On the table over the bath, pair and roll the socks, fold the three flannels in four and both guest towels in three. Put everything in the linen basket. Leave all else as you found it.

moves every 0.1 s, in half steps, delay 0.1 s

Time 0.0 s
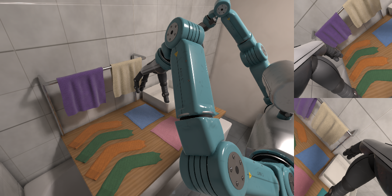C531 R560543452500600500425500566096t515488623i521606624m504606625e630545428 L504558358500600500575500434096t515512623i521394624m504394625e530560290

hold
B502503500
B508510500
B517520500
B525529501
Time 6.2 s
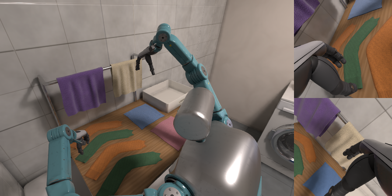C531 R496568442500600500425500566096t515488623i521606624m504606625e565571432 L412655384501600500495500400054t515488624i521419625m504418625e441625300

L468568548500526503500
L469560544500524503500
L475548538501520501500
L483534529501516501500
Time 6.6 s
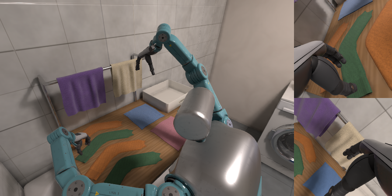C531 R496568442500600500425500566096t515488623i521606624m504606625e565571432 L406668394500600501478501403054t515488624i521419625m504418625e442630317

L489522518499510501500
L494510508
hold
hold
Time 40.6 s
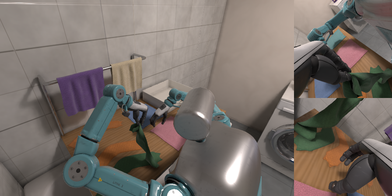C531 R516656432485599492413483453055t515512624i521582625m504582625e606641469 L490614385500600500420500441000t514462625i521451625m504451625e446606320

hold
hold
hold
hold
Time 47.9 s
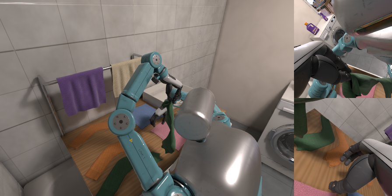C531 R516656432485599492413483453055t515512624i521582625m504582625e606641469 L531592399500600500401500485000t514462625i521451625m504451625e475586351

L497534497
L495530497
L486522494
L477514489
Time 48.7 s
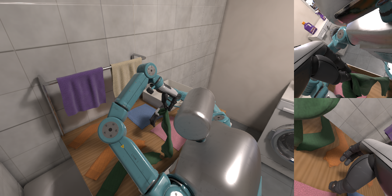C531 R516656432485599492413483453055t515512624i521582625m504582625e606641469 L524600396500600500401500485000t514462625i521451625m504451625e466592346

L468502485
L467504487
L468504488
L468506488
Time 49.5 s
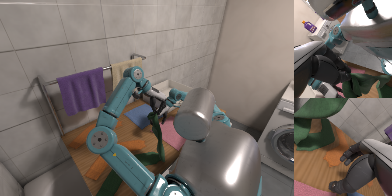C531 R516656432485599492413483453055t515512624i521582625m504582625e606641469 L510602391500600500401501484000t513462625i521451625m504451625e458596339

L468508491500496503500
L468508491
L469510490500496500500
L471514491500496500500e484510476
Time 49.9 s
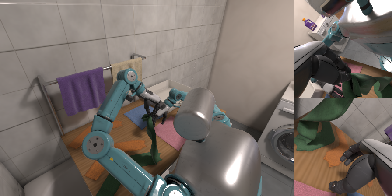C531 R516656432485599492413483453055t515512624i521582625m504582625e606641469 L503604389499600500402500481000t513462625i521451625m504451625e455599336

Re503492500 L469516493500494500500e484508476
L471516491500494500500
L474518491500494500500
L473520494500494500500
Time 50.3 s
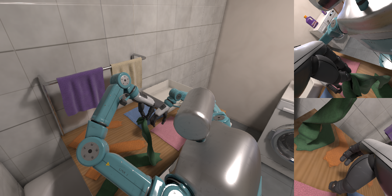C531 R516656432485599492413483453055t515512624i521582625m504582625e606640469 L497608387500600501403500477000t514462625i521451625m504451625e452601331

L473520494
L475522493500496500500
L475524493500494500500
L476524494500494500500
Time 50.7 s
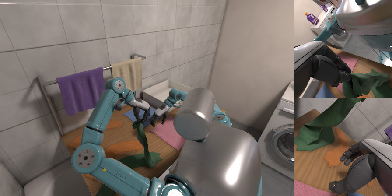C531 R516656432485599492413483453055t515512624i521582625m504582625e606641469 L491612385500600501404500473000t514462625i521451625m504451625e449605327

L478526496500496500500
L480526496500496500500
L482524495500496500500
L483520496500496500500
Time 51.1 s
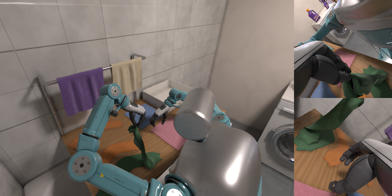C531 R516656432485599492413483453055t515512624i521582625m504582625e606641469 L486618384500600501405500470000t514462625i521451625m504451625e446609324

L487516498
L493512498499498501500
L497506500e499496490
Le500494494
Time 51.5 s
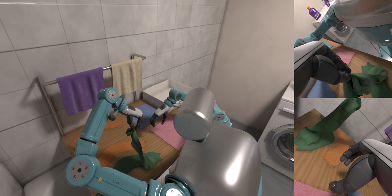C531 R516656432485599492413483453055t515512624i521582625m504582625e606641469 L484621384500600500405500468000t514462625i521451625m504451625e446610322

hold
hold
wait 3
L493502501
L487506501500498500500
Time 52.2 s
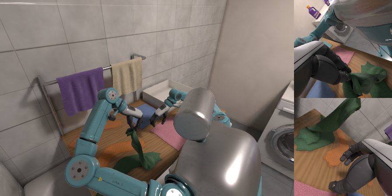C531 R516656432485599492413483453055t515512624i521582625m504582625e606641469 L484621384499600500405500468000t514462625i521451625m504451625e446610322

L480510502
L476514503500496500500
L471516504500496500500
L470516503500496500500
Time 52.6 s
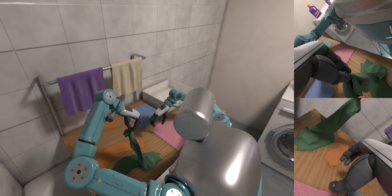C531 R516656432485599492413483453055t515512624i521582625m504582625e606641469 L479624385500600500406500466000t514462625i521451625m504451625e445612320

L472516501500496500500
L472518501500496500500
L470518500500496500500
L472518498500496500500
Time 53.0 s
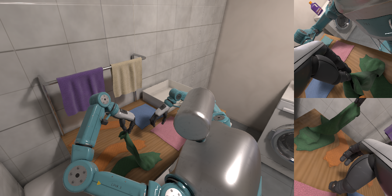C531 R516656432485599492413483453055t515512624i521582625m504582625e606641469 L473627385500600500407500463000t514462625i521451625m504451625e444615319

L475520499500496500500
L475520499500496500500
L473520497501494501500
L473522497501492501500
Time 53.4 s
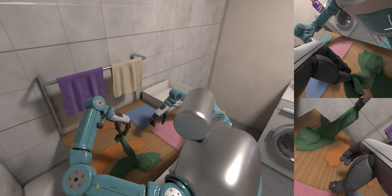C531 R516656432485599492413483453055t515512624i521582625m504582625e606641469 L467632385500600500408500460000t514462625i521451625m504451625e443618316

L475522496500490500500
L475522496500488500500
L475522496500488500500e497506479
L476522494500488500500
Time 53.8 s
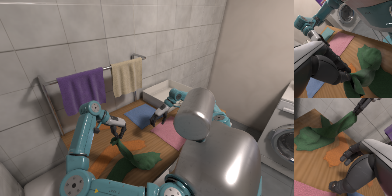C531 R516656432485599492413483453055t515512624i521582625m504582625e606641469 L462636384500600501412500453000t514462625i521451625m504451625e442620312

L476522494500488500500
L476524494500488500500
L478524493500488500500
L479526492500488500500
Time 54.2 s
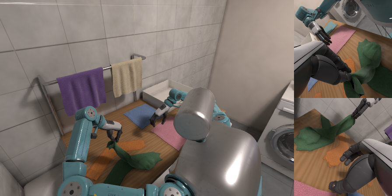C531 R516656432485599492413483453055t515512624i521582625m504582625e606641469 L457641383500600501416500446000t514462625i521451625m504451625e442623308

L481526490500488500500
L482526489500488500500
L484526485500488500500
L487526482500488500500
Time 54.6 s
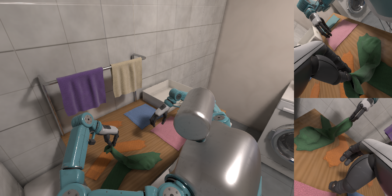C531 R516656432485599492413483453055t515512624i521582625m504582625e606641469 L453647380500600500421500438000t514462625i521451625m504451625e441626303

L491526481500488500500
L491524481500488500500
L493526480500490500500
L494526478500490500500
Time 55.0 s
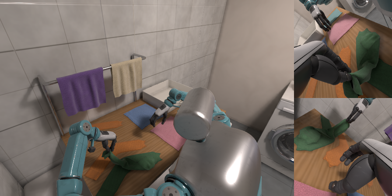C531 R516656432485599492413483453055t515512624i521582625m504582625e606641469 L450653376500600500427500431000t514462625i521451625m504451625e442629296

L496524477500490500500
L497524479500490500500
L498524477500490500500e508502464
L497526476500490500500
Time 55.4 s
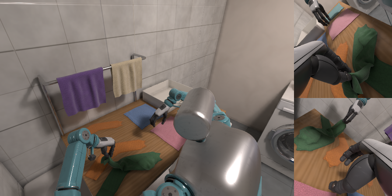C531 R516656432485599492413483453055t515512624i521582625m504582625e606641469 L449658372500600501432500426000t514462625i521451625m504451625e443630288

L497524476500490500500
L498524477500488500500
L498524477500488500500
L497524476500490500500
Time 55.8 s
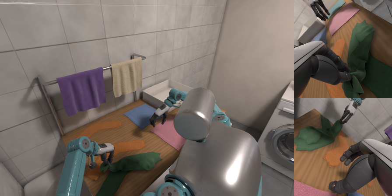C531 R516656432485599492413483453055t515512624i521582625m504582625e606641469 L449663367500600501439500421000t514462625i521451625m504451625e445632281

L499524474500490500500
L500522476499490499500
L500522476500490500500
L501522475500490500500
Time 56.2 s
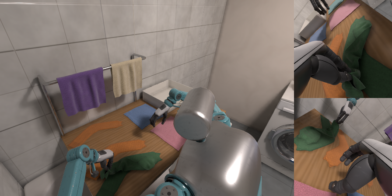C531 R516656432485599492413483453055t515512624i521582625m504582625e606640469 L449668361500600500445500416000t514462625i521451625m504451625e448633274

L501522475500490500500
L501522475500490500500
L501522475500490500500
L501522475500490500500
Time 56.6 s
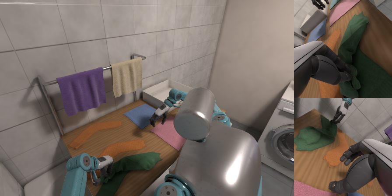C531 R516656432485599492413483453055t515512624i521582625m504582625e606640469 L449673356500600500451500413000t514462625i521451625m504451625e452633267

L500522473500492500500
L500520473500492500500
L501518477500492500500
L501516480500494500500
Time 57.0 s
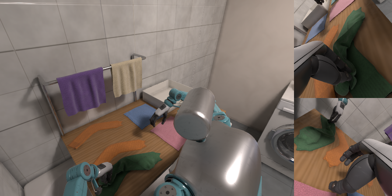C531 R516656432485599492413483453055t515512624i521582625m504582625e606640469 L449678350500600500457500410000t514462625i521451625m504451625e455632261

L501514486499496499500
L501510489499496499500
hold
hold
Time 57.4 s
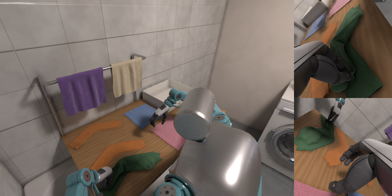C531 R516656432485599492413483453055t515512624i521582625m504582625e606640469 L449680347500600500460500408000t514462625i521451625m504451625e457632258

L500500500
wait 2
L502490509
L503476519
L504464529501498501500
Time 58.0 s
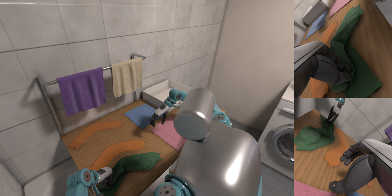C531 R516656432485599492413483453055t515512624i521582625m504582625e606640469 L450679348500600500460500408000t514462625i521451625m504451625e456632260

L507456534
L508450539500496500500
L511448539
L516444536500496500500
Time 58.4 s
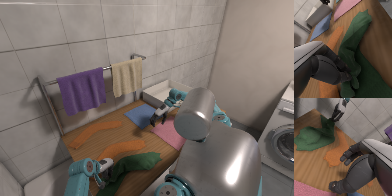C531 R516656432485599492413483453055t515512624i521582625m504582625e606640469 L451669356500600500462500407000t514462625i521451625m504451625e451632267

L519444534500496500500e481484533
L522444531500494500500
L525444528500494500500
L527444527501494499500
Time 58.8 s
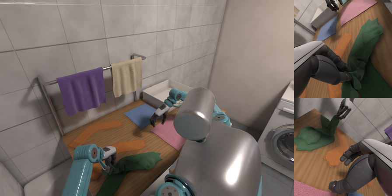C531 R516656432485599492413483453055t515512624i521582625m504582625e606641469 L455657363500600500466500406000t514462625i521451625m504451625e448628274

L527444527501492499500
L527444527500492500500
L530444527500492500500
L528444526500492500500
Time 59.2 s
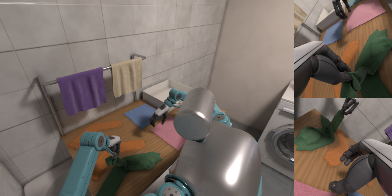C531 R516656432485599492413483453055t515512624i521582625m504582625e606641469 L461645369500600500471500404000t514462625i521451625m504451625e445624282

L528444526500494500500e492466539
L528444526500494500500e495462542
L528444526500492500500e496464541
L528444523501492499500e499464538
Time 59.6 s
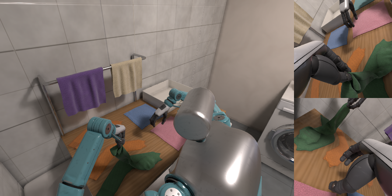C531 R516656432485599492413483453055t515512624i521582625m504582625e606640469 L468633374500600500476500403000t514462625i521451625m504451625e444616291

L527442521500492500500
L526440520497490500500
L526440520494490500500
L525440516493488501500
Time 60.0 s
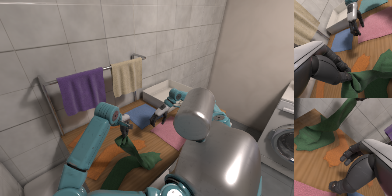C531 R516656432485599492413483453055t515512624i521582625m504582625e606641469 L473620379500600499483499401000t514462625i521451625m504451625e445607300

L523438514493488501500
L523436511493488501500
L525438510493490501500
L525438510493488501500e531442531
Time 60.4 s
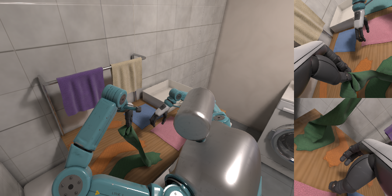C531 R516656432485599492413483453055t515512624i521582625m504582625e606641469 L479606381500600493492493401000t514462625i521451625m504451625e449596309

L526440511492488500500
L530442513490488501500
L534446517490486501500
L540454523490480501500
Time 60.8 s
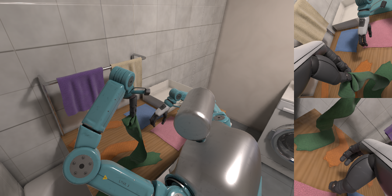C531 R516656432485599492413483453055t515512624i521582625m504582625e606641469 L485594384501599486500486401000t514462625i521451625m504451625e457584317

L547464528492478500500
L550474535493474498500
L552480540494472500500
L550484541494474500500
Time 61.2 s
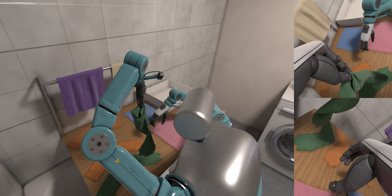C531 R516656432485599492413483453055t515512624i521582625m504582625e606641469 L495586390504598480518480404000t514462625i521451625m504451625e468576327

L550488541494476500500e560470540
L546494539496478498500e555476537
L541496533496482498500e548484532
L530498524497488500500
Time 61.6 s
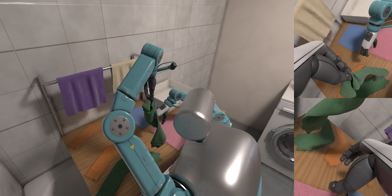C531 R516656432485599492413483453055t515512624i521582625m504582625e606641469 L505584398509597477534476409000t514463625i521451625m504451625e480571335

L520498517500492500500
L511500509500494500500
L504500502500498500500
hold
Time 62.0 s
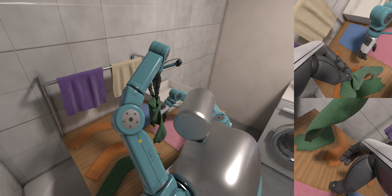C531 R516656432485599492413483453055t515512624i521582625m504582625e606641469 L509584401510597477539475412000t514463625i521451625m504451625e484570338

hold
hold
hold
hold
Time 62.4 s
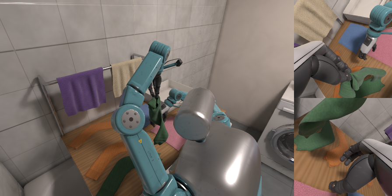C531 R516656432485599492413483453055t515512624i521582625m504582625e606641469 L509584401510597477539475411000t514463625i521451625m504451625e483570338

hold
hold
hold
hold
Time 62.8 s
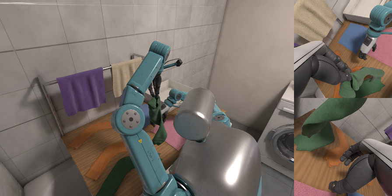C531 R516656432485599492413483453055t515512624i521582625m504582625e606641469 L509584401510597477539475411000t514463625i521451625m504451625e483570337

hold
hold
hold
hold
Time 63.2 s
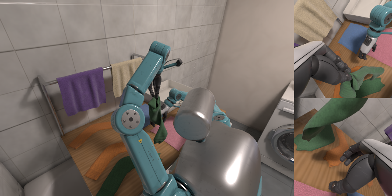C531 R516656432485599492413483453055t515512624i521582625m504582625e606641469 L509584401510597477539475411000t514463625i521451625m504451625e483570337

hold
hold
hold
hold
